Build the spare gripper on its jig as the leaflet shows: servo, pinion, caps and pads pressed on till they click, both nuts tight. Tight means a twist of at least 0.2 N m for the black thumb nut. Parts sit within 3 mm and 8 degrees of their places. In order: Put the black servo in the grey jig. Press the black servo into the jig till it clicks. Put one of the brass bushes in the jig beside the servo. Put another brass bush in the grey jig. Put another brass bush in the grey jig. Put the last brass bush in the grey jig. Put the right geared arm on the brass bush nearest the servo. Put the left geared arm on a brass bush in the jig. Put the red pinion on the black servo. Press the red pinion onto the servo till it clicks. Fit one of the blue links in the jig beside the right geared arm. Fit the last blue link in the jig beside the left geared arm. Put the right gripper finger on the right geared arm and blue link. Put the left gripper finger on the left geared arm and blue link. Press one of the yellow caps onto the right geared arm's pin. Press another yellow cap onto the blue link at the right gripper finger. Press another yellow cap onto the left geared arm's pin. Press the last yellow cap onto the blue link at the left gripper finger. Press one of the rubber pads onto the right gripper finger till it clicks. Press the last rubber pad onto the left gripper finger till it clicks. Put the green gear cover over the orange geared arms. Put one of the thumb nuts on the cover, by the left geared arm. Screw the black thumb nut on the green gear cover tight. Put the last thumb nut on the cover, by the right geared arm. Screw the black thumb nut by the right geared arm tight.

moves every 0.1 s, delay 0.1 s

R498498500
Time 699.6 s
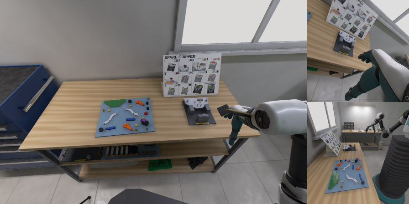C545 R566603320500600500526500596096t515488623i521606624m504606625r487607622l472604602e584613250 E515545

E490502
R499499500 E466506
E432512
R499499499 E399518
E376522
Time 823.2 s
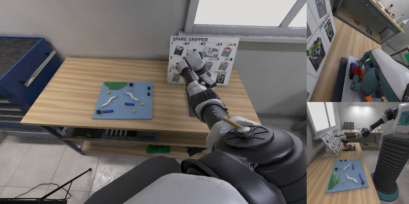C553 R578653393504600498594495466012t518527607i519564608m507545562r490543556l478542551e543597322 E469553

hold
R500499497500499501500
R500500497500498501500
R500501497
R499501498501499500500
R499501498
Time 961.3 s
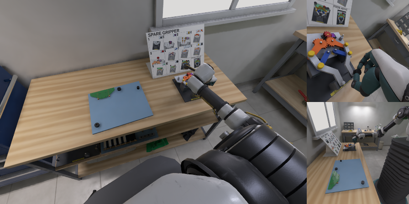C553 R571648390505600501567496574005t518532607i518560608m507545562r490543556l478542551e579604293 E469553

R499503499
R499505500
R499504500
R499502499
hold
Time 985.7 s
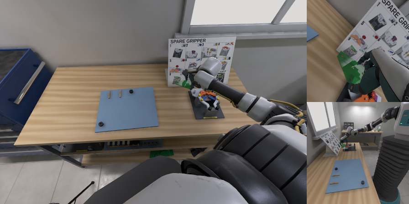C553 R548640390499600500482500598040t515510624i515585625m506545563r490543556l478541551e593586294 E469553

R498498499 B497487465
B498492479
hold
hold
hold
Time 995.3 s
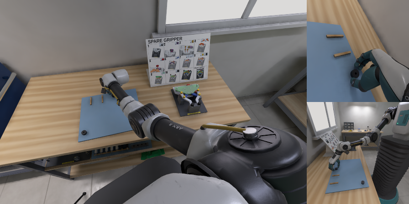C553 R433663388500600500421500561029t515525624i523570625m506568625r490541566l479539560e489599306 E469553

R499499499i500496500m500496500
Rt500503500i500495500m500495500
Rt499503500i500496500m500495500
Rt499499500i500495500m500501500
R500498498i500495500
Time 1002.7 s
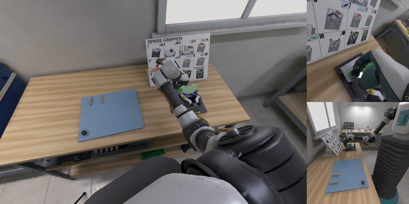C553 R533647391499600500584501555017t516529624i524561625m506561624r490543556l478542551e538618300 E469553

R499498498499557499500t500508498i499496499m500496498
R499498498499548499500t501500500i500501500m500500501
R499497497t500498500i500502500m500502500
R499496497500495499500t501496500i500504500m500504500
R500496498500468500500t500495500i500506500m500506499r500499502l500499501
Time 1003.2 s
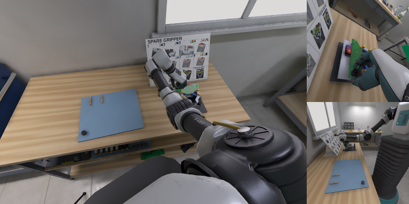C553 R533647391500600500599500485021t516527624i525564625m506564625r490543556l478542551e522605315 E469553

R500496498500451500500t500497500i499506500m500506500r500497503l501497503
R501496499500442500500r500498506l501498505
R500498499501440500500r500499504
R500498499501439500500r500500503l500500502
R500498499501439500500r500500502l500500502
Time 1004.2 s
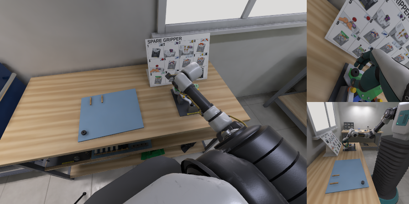C553 R533646391502600500470501595032t515523624i524570625m506570625r490540565l478539559e572608295 E469553

R499497500500453502500l501500501
R500497501500456502500
R500498500500457501500
R500497500500456501500
R500497500499456501500
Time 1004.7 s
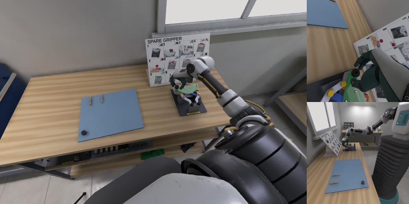C553 R533646391501600501411501545032t515523624i524570625m506570625r490540566l479539559e576598305 E469553

R499498501499455501500
R499499500500454500500
R498499499500454500500t500504500i500496500m501496500
R499499498500460500500
R498498498499466500500t500504500i500496500m500496500
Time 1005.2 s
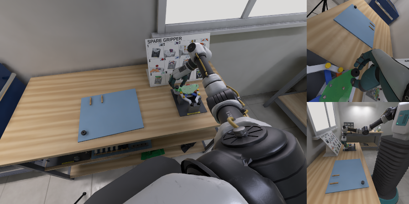C553 R533647391500600501403500477028t515525624i524568625m506568625r490540566l479539559e558595319 E469553

R500498497499475499500t500504500i500496500m500496500
R498497497500485499500i500496500m500496500
Rt500499500i500496500m500496500
R500498497i500501500m500496500
Rt500507498i500498499m500499499
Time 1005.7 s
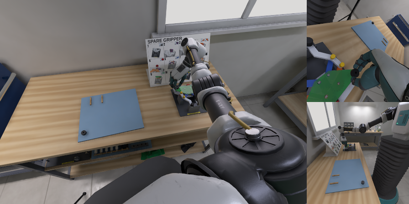C553 R533647391500600500414500449021t515527625i524564625m506563625r490540566l479539559e543586329 E469553

Rt501514496i499495498m500497498r500500497l500500498
Rt501513497m500496498
Ri499495499m500495498r500500497l501500497
R500497496t500512497i499494499m500494498r500500497l501501497
Rr500500497
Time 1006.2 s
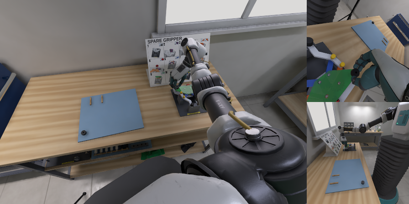C553 R533647391500600500414500449019t516529624i524564625m506563625r490540563l479539557e543586329 E469553

Rt501513497i499494498r500500497l500500498
Rt502515496i499493498m499493497r500500497l500500498
Rt502517495m499492497l500500498
R499498497500501500500i499492498r500501497l500501498
R500498497500510500500t502517495l500501498
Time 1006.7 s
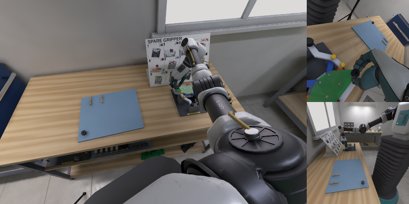C553 R533647391500600500414500449018t515529624i523563625m506562625r490540559l479540553e544587328 E469553

R500498497500521500500
R501498497500531500500i499492497r499501499l500501499
R501498497500539500500
R500498497500545500500
R500498497500546500500t504517495r500502499
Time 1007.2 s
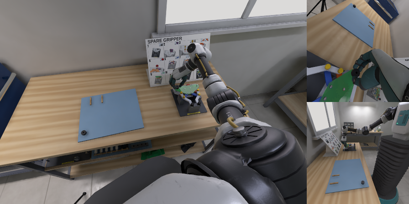C553 R533647391501600500400501502017t513530624i524562625m506563625r490542557l478541551e564597314 E469553

R500498497500546501500
R500498497501545501500
R499498497501545500500
R499498497500544500500t506515495m500490496
R499499498500545500500
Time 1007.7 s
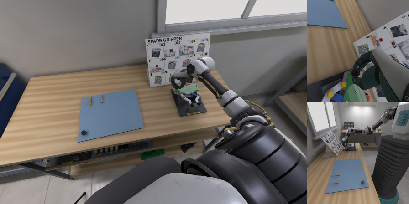C553 R533647390500600500425501566017t513531624i524563625m506564625r490543556l478541551e578599301 E469553

R499499498501547500500
R499498497501549499500
R499498498500553499500
R499499498500558499500i498489497
R500499498500561499500
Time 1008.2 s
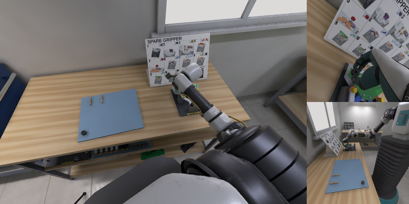C553 R533647391500600500510500599017t516531624i524564625m506563625r490543556l478541551e561615293 E469553

R499498498500562499500
R499499498499561499500
R499499498499562499500t500515496m500492497
R500498498499562499500
R499498498499561499500t500513496i498491497m500494497
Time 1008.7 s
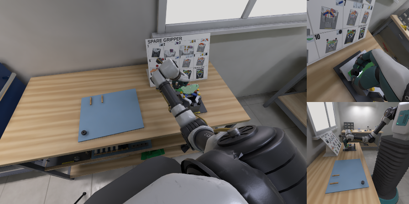C553 R533647391499600500592501538018t517530624i524563625m506562625r490543556l478541551e531615304 E469553

R499498498499553499500t501506498i499497499m500498499
R499498498499542499500t501500499i500502500m500501500
R500497497500515499500t501498500i500504500m500503500
R500496498500486499500t501496500i500505500m500505500
R501496498500461500500i500504500
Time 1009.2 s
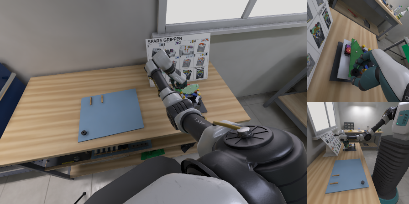C553 R533647390500600500599500487023t517527624i524566625m506564624r490543556l478541551e522605315 E469553

R500496499500447501500
R500497499501441500500t499499500m500502500r500499502l501498502
R500497499501440500500t498499500r500498506l501498505
R500498499501439500500m500502500r500499504l501498505
R500498499500438500500r500497504l500499503
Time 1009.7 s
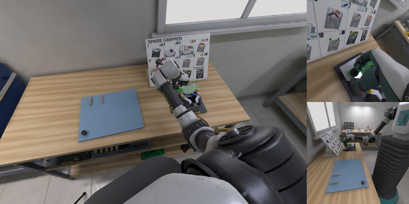C553 R534646391500600499569500572029t516524624i524569625m506569625r490541560l479539554e538618300 E469553

R499498499500439501500r500498504l500500502
R499497499500440501500l500500502
R499497499500443502500
R499497499500448502500r500501502l500500502
R499497500500452502500i499500500
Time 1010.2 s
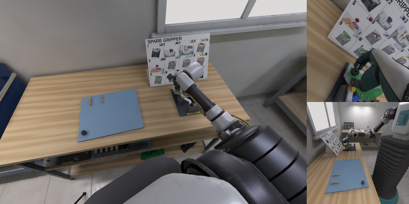C553 R533646390501600499473501596030t516524624i524569625m506570625r490539564l479539558e570610294 E469553

R499498500500454502500
R499498501500456502500m500500501
R499497501500457501500
R499497501500456501500
R499497500500455501500
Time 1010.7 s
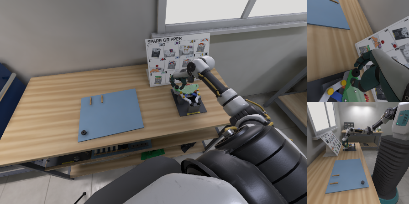C553 R533647391501600500409501542031t516524624i523570625m506570626r490540566l478539559e575598305 E469553

R499498500500454501500
R499498499500454500500
R499499499500455500500t499504500i500496500m500494499
R499499499500460500500
R499499498500466500500i500496500m500495500
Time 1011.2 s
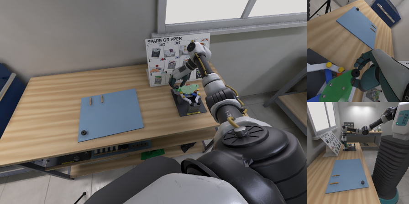C553 R533647391499600501404500473026t515526624i523568625m506567625r490540566l478539559e557595319 E469553

R499499497499478499500t500503500i500496500m500496500
Rt500498500i500496500m500501500
R500498497500498498500i500496500m500501500
hold
Rt500506499i500498499m500497499
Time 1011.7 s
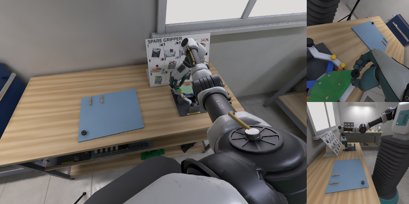C553 R533647391500600500414500449023t515525624i524563626m506565625r490540566l478539559e544586329 E469553

R500498498500505500500t501510499i500497499m500495499r500500497l501500497
R500498498500516500500
R501498498500527500500t501510498i499496499m500496499r500500497
R501498497501537500500t501511497i499494498m500494498r500500497l501501498
R501499497501544500500t501512496m499493497l501501498
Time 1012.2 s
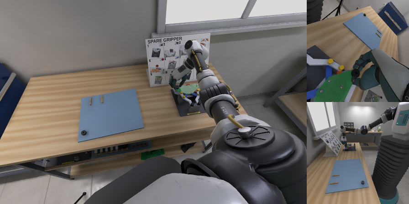C553 R533647391500600500404500473019t515529624i524562625m507564625r490540563l479539556e551592323 E469553

R501498497500546500500t502514495i499492497m499491496r500500497l500501498
R500498498500547501500t503515495i498492497m499490496r500500497l500500498
R500498498500546501500t504515496l500500498
R500498498500545500500r500501497l500501498
R500498498500544500500
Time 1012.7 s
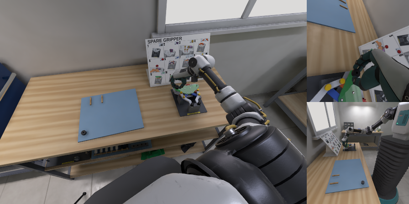C553 R533647391500600499417501556018t514530624i523562625m506564625r490540558l479540552e577599302 E469553

R500498498501544500500
R501499498501546499500t504514496i499491497r499501499l500501499
R501499498500549499500
R501499498500552499500
R501499498500556499500i498490497r500502499
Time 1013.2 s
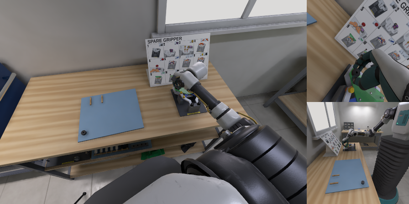C553 R533647391499600500474500597018t515531624i524563625m506564625r490542556l478542551e574607295 E469553

R501499498500559499500
R501499498500562499500
R501498498499562498500
R500498498499561498500
R500499498499561498500t500512496i498491497m500493497
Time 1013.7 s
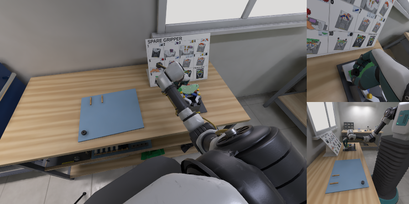C553 R533647391499600500570501572018t517530624i524563625m506562625r490543556l478542551e544618297 E469553

R500498497499561499500t499514496i498490497m500493497
R500498497499557499500t500508498i499495499m500496499
R500498497499548499500t500501500i500499500m500499500
R500497497500528499500t501499500i500503500m500502500
R500497497500498500500t501497500i500505500m500504500
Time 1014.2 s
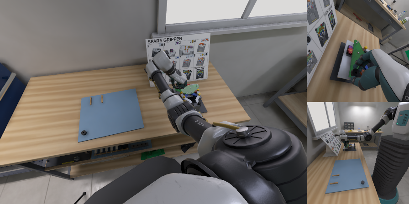C553 R533647390500600500599500486020t516528624i524563625m506562625r490543556l478542551e523607313 E469553

R500496498500470500500t501497500i500505500m500505500
R501496499500451500500
R500496499500443500500t499499500i500502500m500503500r500499502l500499501
R500498499500440500500t499499500m500502500r500498504l501498503
R500498499501439500500t498499500r500497505l501497504
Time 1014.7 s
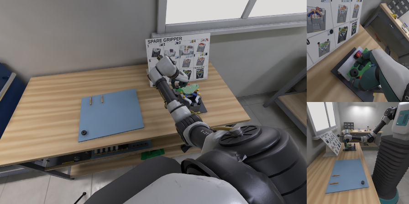C553 R534647391500600499581501558029t517525624i524569625m506568625r490542558l478541552e536617301 E469553

R499498499501439501500m500501500r500499506l501499505
R499498499501439501500
R499497499500439501500r500501503l500499503
R499498499500441501500r500500502l500500502
R498497499500446502500r500500502l500500502
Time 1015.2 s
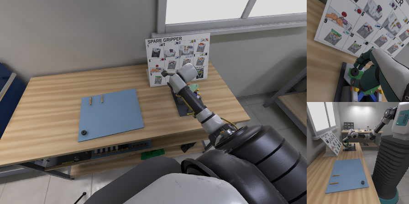C553 R533647391502600499499501600030t515524624i524569625m506569625r490541564l479539558e561615294 E469553

R499498499500450502500
R499497500500453502500r500499501
R499497501500456502500m501500500
R499497501500457501500
R500497500500457501500
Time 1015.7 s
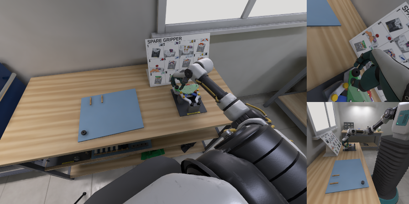C553 R533647390501600500420501560030t515524624i524569625m506570625r490540566l479539559e577599302 E469553

R500497500500456501500
R499498500500454501500
R499499500500454501500
R498499499500454500500t500503500i499497500m500497500
R498499499500459500500t500505500i499495500m500495500
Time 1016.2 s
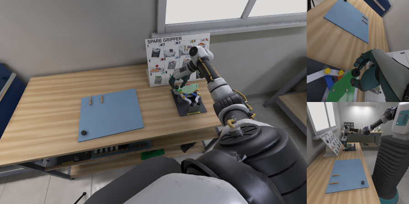C553 R533647391500600501401500486029t515525624i524569625m507569625r490540566l479539559e559595318 E469553

R498499498499464500500
R499498497499473499500t500504500i500496500m500495500
R499498497500485499500t500501500i500496500m499500500
R500498497t499500500i500495500m500501500
Rt499503499i500499499m500499499
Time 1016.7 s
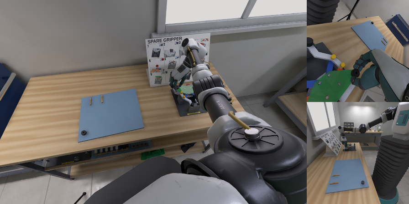C553 R533647391499600500414499449021t516527625i524563626m506565625r490540566l479539559e544587328 E469553

Rt499510498i499497499m500495499r500500499l500500499
R500498498500501499500t500512497m500494498r500500497l501500497
R499498498500510499500i499496499
R500498498500521499500t501511497i500494498m500494498r500500497l501501497
R500498498500531500500t500513496i499493498m499493498r500500497l501500498
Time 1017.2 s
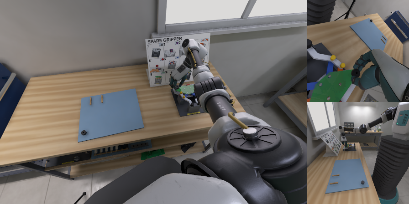C553 R533647391501600500408501461019t516529624i523563625m507564625r490540563l479540556e549591325 E469553

R501498498500539500500t501515496i499493498m499492498l500500498
R500498498500545500500t501518494i499492497m499491496r500500497l500500498
R500498498501547500500t501517495m500490496l500500498
R500498499501546501500r500501497l500501498
R500498499501546501500i498493498l500501498
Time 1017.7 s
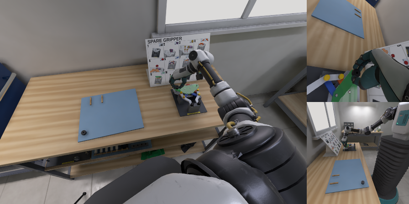C553 R533647391501600500406501533017t515530624i524562625m507564625r490540559l479540553e572598307 E469553

R500498499500545500500
R500498499500544500500r500501499l500501499
R501499499501545500500
R501499499501547499500
R501499499500549499500t502516495r499501499
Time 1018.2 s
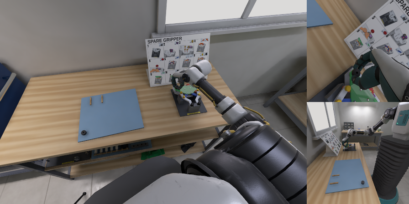C553 R533647391499600500456500590018t516531624i524563625m507565625r490541557l478541551e576605295 E469553

R501499499500553499500
R502499499500558499500
R502499498500562499500
R501499498499562498500
R501499498499562498500
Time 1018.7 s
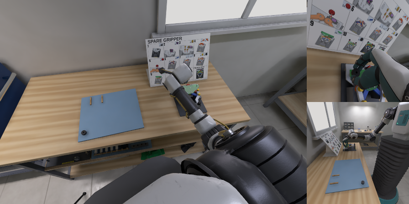C553 R533647391498600500542500591018t518531624i524563625m507564625r490542556l478542551e555617294 E469553

R501499498499561498500
R501498497499561499500
R501498497499560499500t498514496m499492497r500501500
R501498497499554499500t499506498i500497499m500497499
R500498497499542499500t500499500i500501500m500501500r500499500
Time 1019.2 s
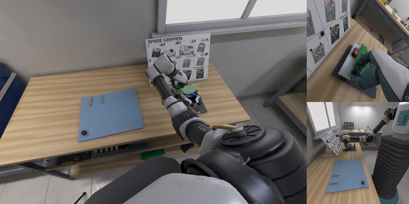C553 R533648391499600501600501509018t518530624i524563625m506563625r490542556l478542551e528612308 E469553

R500497496499515499500t500498500i500504500m500503500r500499500
R500496497499486500500t500497500i500505500m500505500
R500496498500461500500t498496500i500505500m500505500r500500503l500499501
R501496499500447500500t497496499r500499504l501498505
R500498498500440500500t497498500l500499504
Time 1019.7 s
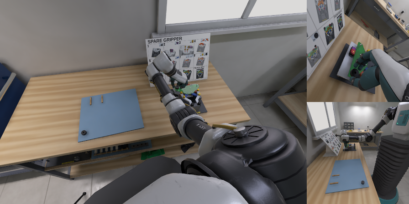C553 R533647391500600500598500518029t518525625i524569625m507569625r490541558l478541552e525610310 E469553

R500498499500439500500r500499506l500499502
R500498500501440501500l500500502
R500498500501440501500r500500504
R499498499501439501500r500500502
R499498499500439501500l500500502
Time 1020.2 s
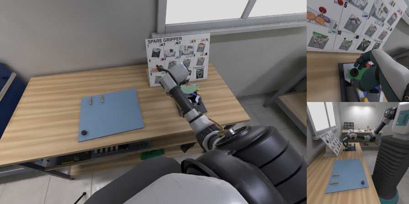C553 R534647391501600500533500594031t515523625i524570625m507570625r490540565l478540557e550618295 E469553

R498497499500443501500
R499497499500448501500
R499497500500451502500l501500501
R499498500500454502500
R499497501500456502500
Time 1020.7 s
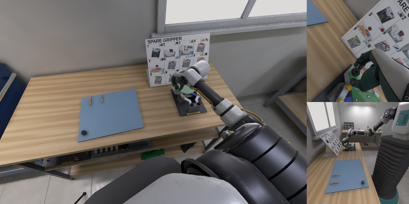C553 R533647390501600500442501582031t515523625i524570625m507570625r490540566l479540559e576604296 E469553

R500497500500457501500
R500497501499457501500
R500498500499456501500
R499498500500454501500
R499498500500454500500
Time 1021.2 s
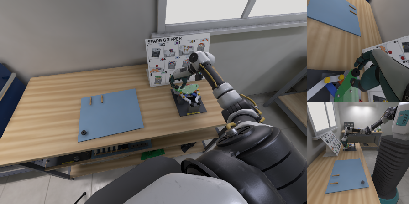C553 R533647391500600500402500519031t515524625i524570625m507570625r490540566l479540559e571598309 E469553

R498499499500455500500t500506500i500495500m500495500
R498499498500461500500
R498499498500468500500t500505500i500495500m500495500
R499498497499478499500t500505500i500495500m500495500
Rt500501500i499500500m499500500
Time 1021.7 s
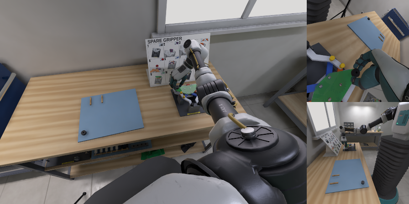C553 R533648391499600500413499451021t516528625i524564625m507564625r490540566l479540559e545587328 E469553

Rt500509498i499498499m500498499r500500499
Rt501516495i499495498m500495497r500500497l500500497
Rt501519494i499492498m500492497
R499498497500503500500t501518494i499492498r500500497
R499498498500512500500t501518494i499491498m500491497r500500497l501501498
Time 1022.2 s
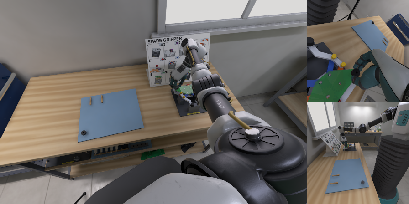C553 R533648391500600500413500450018t515530624i523563625m506563625r490540563l479540556e544587329 E469553

R500498497501523500500l501501498
R500498497501532499500r500500497l500501498
R500498497500540500500l500500498
R500498498500546500500t503519494i499493497r500501497l500500498
R500498498500547501500
